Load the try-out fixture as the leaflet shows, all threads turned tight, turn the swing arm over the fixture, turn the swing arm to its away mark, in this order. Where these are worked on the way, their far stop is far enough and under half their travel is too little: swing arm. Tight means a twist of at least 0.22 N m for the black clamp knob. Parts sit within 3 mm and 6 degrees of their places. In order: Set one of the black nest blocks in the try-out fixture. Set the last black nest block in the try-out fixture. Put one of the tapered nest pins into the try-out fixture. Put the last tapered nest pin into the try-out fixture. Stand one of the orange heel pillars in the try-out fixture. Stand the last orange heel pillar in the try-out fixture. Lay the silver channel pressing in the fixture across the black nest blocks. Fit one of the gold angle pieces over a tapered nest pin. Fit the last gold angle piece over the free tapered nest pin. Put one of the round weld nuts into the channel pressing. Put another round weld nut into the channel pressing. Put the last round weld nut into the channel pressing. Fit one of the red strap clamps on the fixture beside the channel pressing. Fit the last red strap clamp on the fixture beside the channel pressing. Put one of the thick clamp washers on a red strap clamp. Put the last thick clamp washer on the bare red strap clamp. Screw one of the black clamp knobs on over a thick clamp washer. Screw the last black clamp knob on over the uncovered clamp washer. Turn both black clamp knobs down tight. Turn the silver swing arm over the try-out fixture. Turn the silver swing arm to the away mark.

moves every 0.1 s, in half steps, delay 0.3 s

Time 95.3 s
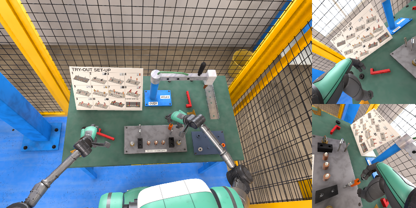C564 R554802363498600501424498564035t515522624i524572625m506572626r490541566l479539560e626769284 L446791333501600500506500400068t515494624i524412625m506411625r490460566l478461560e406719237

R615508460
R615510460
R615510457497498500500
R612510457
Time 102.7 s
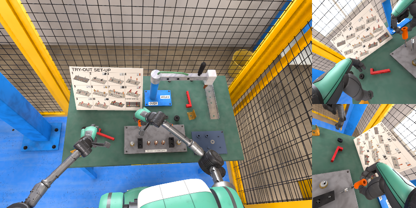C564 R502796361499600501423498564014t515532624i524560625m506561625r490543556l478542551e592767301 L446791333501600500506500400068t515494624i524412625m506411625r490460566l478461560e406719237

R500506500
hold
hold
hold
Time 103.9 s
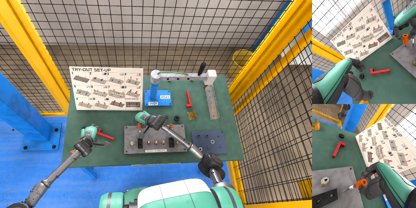C564 R502807361498600501423498564014t515532624i524560625m506561625r490543556l478542551e592770298 L446791333501600500506500400068t515494624i524412625m506411625r490460566l478461560e406719237

R501518498t500503499i500498499m500498499
Rt500499500i500501500m500501500
Rt500499500
Rt500498500i500502500m500502500
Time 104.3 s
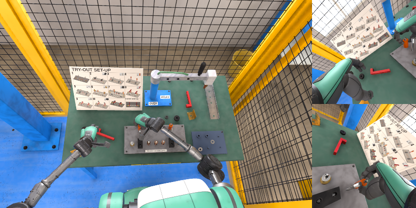C564 R502814361498600502423497564015t515532624i524561625m506561625r490543556l478542551e591772296 L446791333501600500506500400068t515494624i524412625m506411625r490460566l478461560e406719237

Rt500498500i500502500m500502500
Rt500498500
Rt500499500
hold
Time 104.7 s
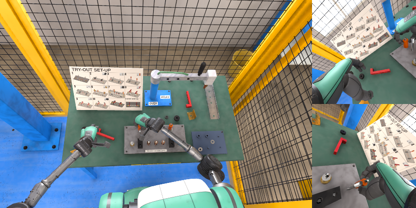C564 R502814361498600501423498564019t515530624i524563625m506564625r490543556l478542551e591772296 L446791333501600500506500400068t515494624i524412625m506411625r490460566l478461560e406719237

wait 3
R499500502i500501500m500501500r500499502l500499501
Rt500499500i500502500r500498506l501498505
Rr500499504l500499504
Rt500498500m500501500r500498504l501499506
Rr500499505
R500498500t500497500i500503500m500503500l501499504
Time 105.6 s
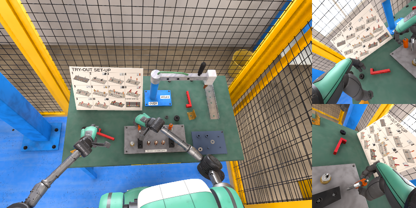C564 R502814361498600501423498564022t515528624i524565625m506566625r490541559l479540553e591772296 L446791333501600500506500400068t515494624i524412625m506411625r490460566l478461560e406719237

R500480500l500500502
R500458500r500500502e506482512
R499446502
R499444502
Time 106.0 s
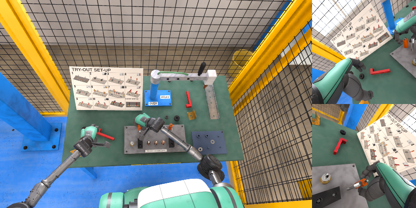C564 R502814361498600501423498564025t514527624i524567625m506567625r490540564l479539558e591772296 L446791333501600500506500400068t515494624i524412625m506411625r490460566l478461560e406719237

R500446500
R500448500
R500468500
hold
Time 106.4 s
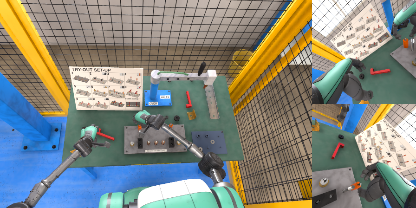C564 R502803361498600502423498564029t514525624i524569625m506569625r490540566l479539559e592769299 L446791333501600500506500400068t515494624i524412625m506411625r490460566l478461560e406719237

hold
hold
B501497504
B504487515
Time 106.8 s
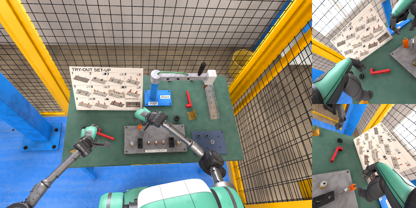C564 R502796361498600502423498564029t514525624i524569625m506569625r490540566l479539559e592767300 L446791333501600500506500400068t515494624i524412625m506411625r490460566l478461560e406719237

B510474531
R510502503 B515462546
B519454557
B522448564
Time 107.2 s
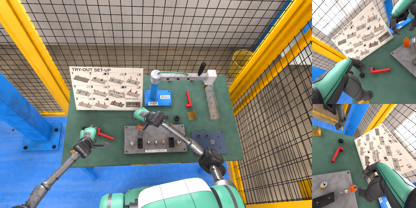C564 R500796361499600502420498560029t514525624i524569625m506569625r490540566l479539559e594767306 L445791330502600500511500401068t515494624i524412625m506411625r490460566l478461560e411719234

B523446567
B522448565
B519454558
B515463547
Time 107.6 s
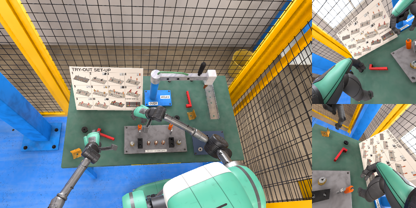C564 R500796365498600501411498545029t514525624i524569625m506569625r490540566l479539559e601767327 L452790325501600500529500404068t515494624i524412625m506411625r490460566l478461560e435719222

B510475532
R494502495500500500500 B505488515
hold
hold
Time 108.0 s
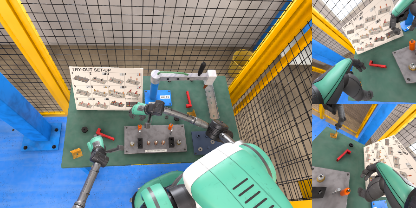C564 R498796367498600501405498532029t514525624i524569625m506569625r490540566l479539559e603767341 L456790321500600500542500409068t515494624i524412625m506411625r490460566l478461560e451719217

hold
hold
hold
R503502503
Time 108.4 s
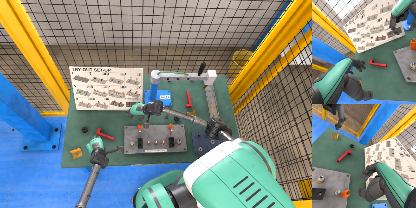C564 R496796366498600501405498531029t514525624i524569625m506569625r490540566l479539559e603767345 L455791319501600501543500410068t515494624i524412625m506411625r490460566l478461560e454719216

hold
hold
R547508518504496498500t501494500i500506500m500505500
R598514538507494498500t501488500i500511500m500511500
